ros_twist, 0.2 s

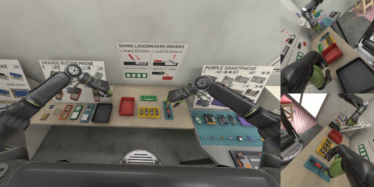R 407 -188 88, 1 0 -100, -4 100 -1, 24, tips 15 27 124, 24 66 126, 6 66 125, -10 40 66, -21 39 60. L 444 231 120, 1 -1 -100, -2 100 -1, 2, tips 18 -35 106, 18 -59 108, 6 -43 74, -10 -40 66, -22 -39 60. Base. Camera 96 3 604, 62 2 -79, 3 -100 0

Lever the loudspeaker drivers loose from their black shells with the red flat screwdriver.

right_twist: {linear: {x: 0.008, y: 0.000, z: -0.004}, angular: {x: 0.00, y: 0.00, z: 0.00}}
right_gripper: {position: 0.023}
right_thumb: {thumb_x: 0.000, thumb_y: 0.000, thumb_z: 0.000}
right_index: {index_x: 0.000, index_y: 0.000, index_z: 0.000}
right_middle: {middle_x: 0.000, middle_y: 0.000, middle_z: 0.000}
right_ring: {ring_x: 0.000, ring_y: 0.000, ring_z: 0.000}
right_little: {little_x: 0.000, little_y: 0.000, little_z: 0.000}
left_twist: {linear: {x: 0.008, y: 0.000, z: -0.004}, angular: {x: 0.00, y: 0.00, z: 0.00}}
left_gripper: {position: 0.002}
left_thumb: {thumb_x: 0.000, thumb_y: 0.000, thumb_z: 0.000}
left_index: {index_x: 0.000, index_y: 0.000, index_z: 0.000}
left_middle: {middle_x: 0.000, middle_y: 0.000, middle_z: 0.000}
left_ring: {ring_x: 0.000, ring_y: 0.000, ring_z: 0.000}
left_little: {little_x: 0.000, little_y: 0.000, little_z: 0.000}
cmd_vel: {linear: {x: -0.002, y: 0.000}, angular: {z: 0.00}}
